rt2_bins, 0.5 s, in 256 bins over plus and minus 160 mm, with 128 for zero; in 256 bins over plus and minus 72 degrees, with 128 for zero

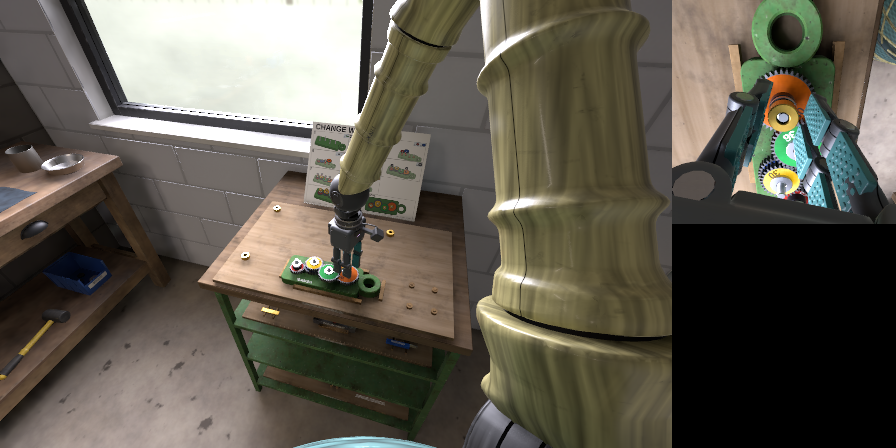R 579 -332 87, 0 0 -100, -44 90 0, 32. Base. Head -29 40. Camera 125 -42 675, 67 -38 -64, -49 -87 0

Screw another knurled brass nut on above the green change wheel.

0 129 125 139 128 128 137 190 128 128 128 128 128
